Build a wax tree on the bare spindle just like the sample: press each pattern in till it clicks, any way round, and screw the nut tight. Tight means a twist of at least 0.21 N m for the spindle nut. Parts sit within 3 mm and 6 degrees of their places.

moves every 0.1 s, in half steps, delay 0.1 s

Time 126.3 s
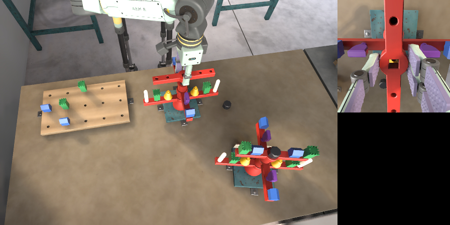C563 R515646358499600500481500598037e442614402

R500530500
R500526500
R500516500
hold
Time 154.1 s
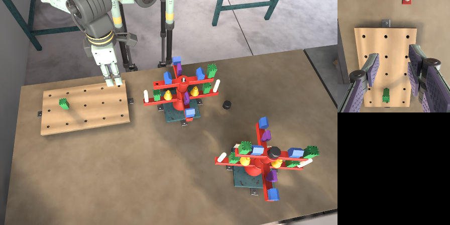C563 R455644355501600499519499402040e408620426

R371540489e463520540
R375548491e464534531
R380556490e472516534
R392566491501500503500e479510533
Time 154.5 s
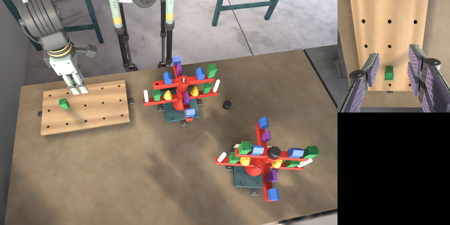C563 R427653352501600500519499402040e401625434

R413584492e478528524
R440596494
R471586497
R492562499
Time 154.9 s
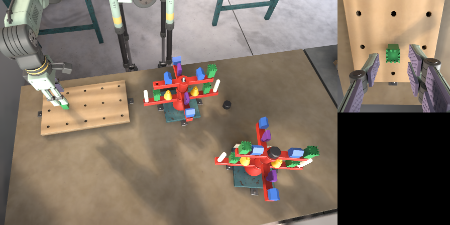C563 R410671351500600501519501402040e396633438

R503532499
R502510501
R500500500
hold
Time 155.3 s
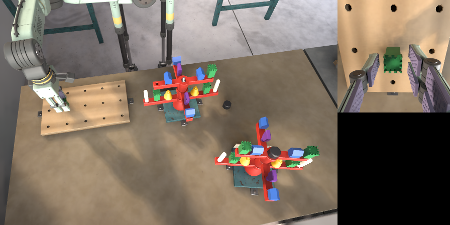C563 R410677351500600500519500402040e395635438

R500500500500500500460
hold
R500500500
hold
hold
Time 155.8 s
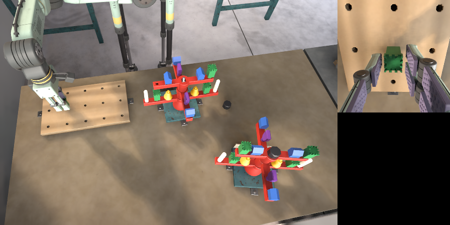C563 R410677351500600500519500402025e395635438

hold
hold
hold
R500494500
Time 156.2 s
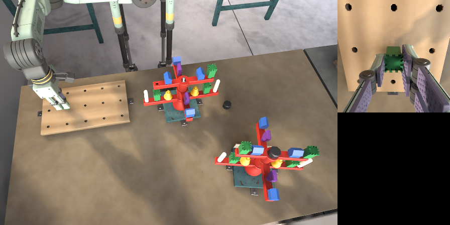C563 R410677351500600500519500402022e395635438

R502472501
R513446501e511470494
R542424501e519454490
R575412501e527450480
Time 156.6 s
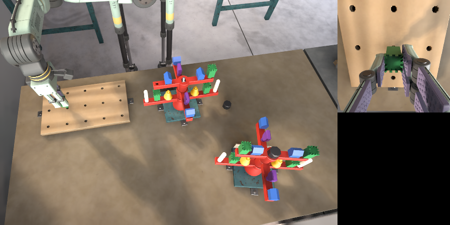C563 R412669351500600500519500402022e397629437

R599422504500500500500e531454475
R612432504e534456472
R616442504e538460468
R621446504e542462463
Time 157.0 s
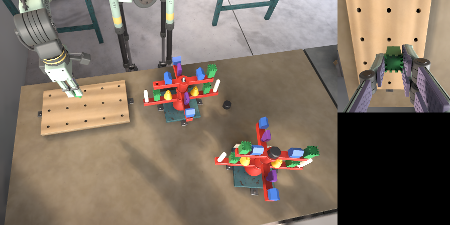C563 R434653352499600500519500402022e405619431

R625448503e547462460
R621452504e552464460
R623452504e559464458
R623452504e563464458
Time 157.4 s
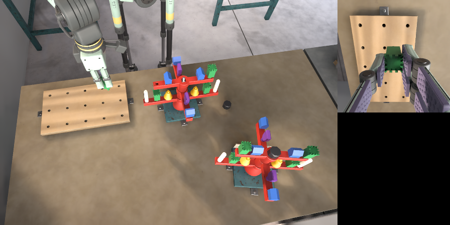C563 R461642353499600500519500402022e416611422

R625456503e570466458
R619466503e570476458
R600484502e554502454
R572500502e536516462
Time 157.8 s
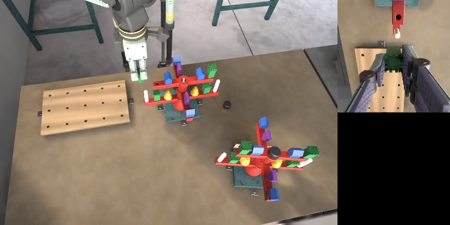C563 R487633354499600500519500402022e430607413

R536506501
hold
hold
hold
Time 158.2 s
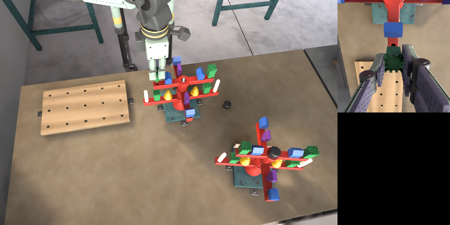C563 R494634354500600500519500402022e433608410

R500516500
R500530500499500497500
R496534499500500494500
R494532500502500488500
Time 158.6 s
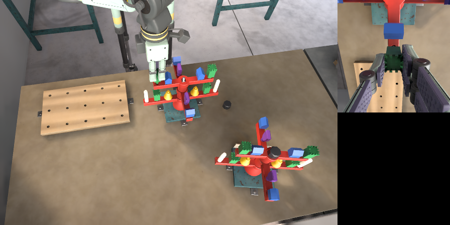C563 R493638354501600499519499402022e430611410

R494532500505500482500
R493530497503500480500
R496524499503500486500
R500516500503500499500
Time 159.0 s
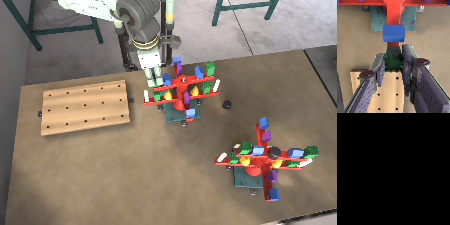C563 R492642354513599501518499402022e424617411

R508496501500500517500
R515482501496500528500
R512482502496500522500
hold
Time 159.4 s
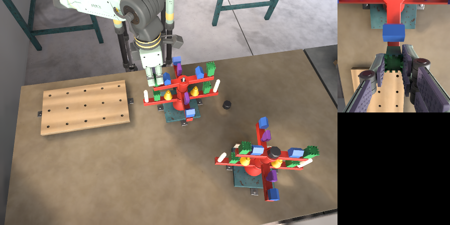C563 R493640354502600500519499402022e430612410

hold
hold
hold
R503498499500500500516
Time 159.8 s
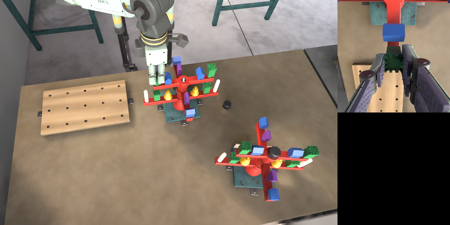C563 R493640354500600499518499402022e430612410

hold
hold
hold
hold
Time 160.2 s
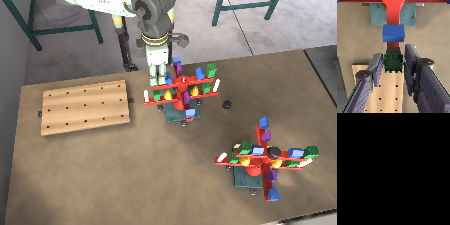C563 R494640354500600499518499402037e430612410

hold
R500496500
R500474500500498500500e509484505
R506454502500488500500e518476503
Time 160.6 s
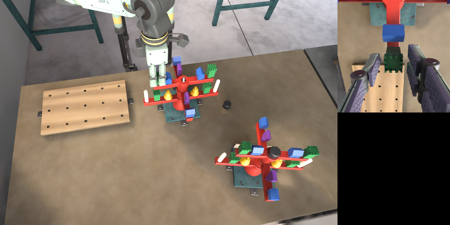C563 R494639354501600499519499402038e431610410

R523454502500458500500e530488488
R540466502500426500500e540500475
R549480502500410500500e542510469
R552488503500404500500e543506472
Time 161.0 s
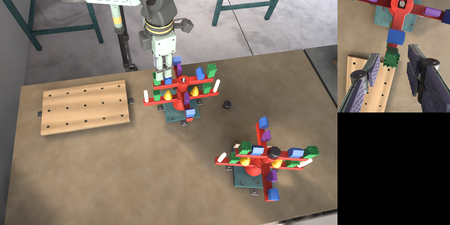C563 R499630354501600500554499416038e438609406

R552494503500402500500e541502477
R551496502499404502500e541496483
R552498503499404502500e540496485
R552498503500404500500e539496487
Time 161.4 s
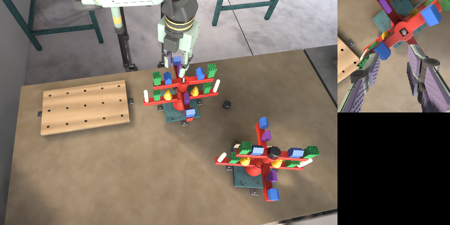C563 R510629355500600500596500471038e447609402

R553498501500404500500e541498488
R551498500498404499500e540498490
R552498503498404499500e540498492
R552498503500402500500e541496492
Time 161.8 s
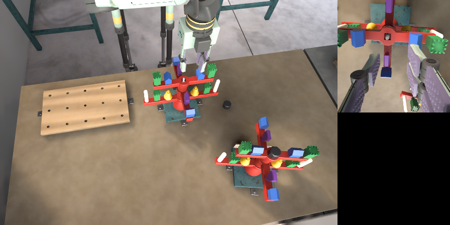C563 R522628355500600500591500541038e456609400

R552498503500402500500e543496493
R552498503500402500500e543498495
R551500502498406499500e543498495
R551500502498404499500e542498497
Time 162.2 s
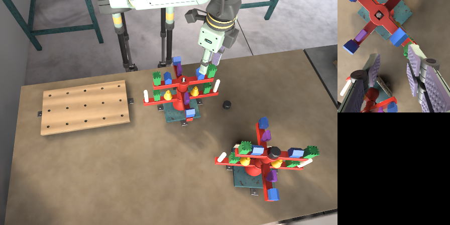C563 R533628356500600501541500591038e466608398

R551498502500404500500e543500499
R552498503500404500500e548498499
R552504503501406498500e544502498
R551510502501404498500e542508497
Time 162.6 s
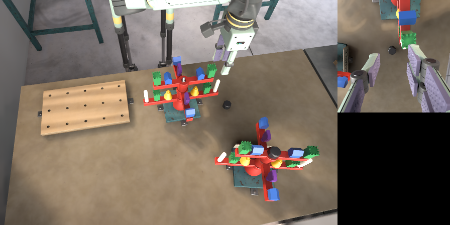C563 R544628356500600500471500596038e477608398

R551522502498404499500e540518492
R551536502498406499500e533528487
R546564503498414499500e519540479
R540594502500426500500e504552474
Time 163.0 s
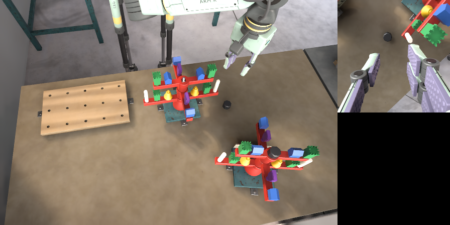C563 R555634357500600500416500554038e484614395

R525618501500454500500e484560470
R511628500501480498500e466560472
R500634500
R498624499
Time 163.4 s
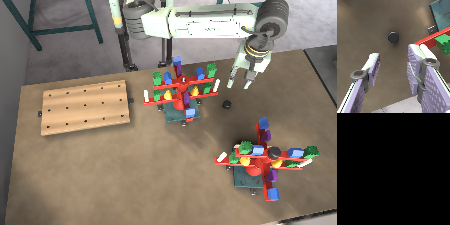C563 R560659357500600500404500527038e479627389

R500604500e476554484
R500572500e486530492
R500534500e493514497
Re496508499
